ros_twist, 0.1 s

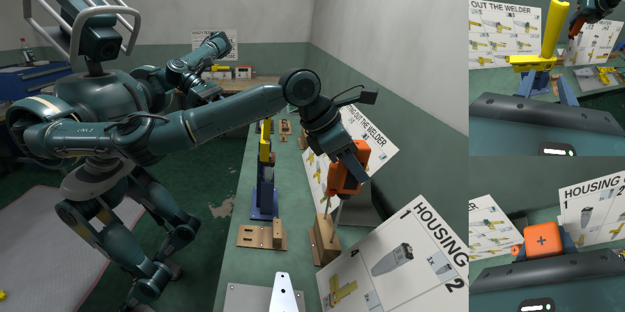R 760 -130 288, 63 11 -77, 17 -99 0, 42. L 439 35 316, 85 -16 -50, -18 -98 0, 44. Base. Camera 651 -580 552, -27 82 -50, 95 30 -3

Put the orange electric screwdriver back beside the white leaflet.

right_twist: {linear: {x: 0.000, y: 0.000, z: 0.000}, angular: {x: 0.00, y: 0.00, z: 0.00}}
right_gripper: {position: 0.030}
left_twist: {linear: {x: 0.000, y: 0.000, z: 0.000}, angular: {x: 0.00, y: 0.00, z: 0.00}}
left_gripper: {position: 0.044}
cmd_vel: {linear: {x: 0.000, y: 0.000}, angular: {z: 0.00}}
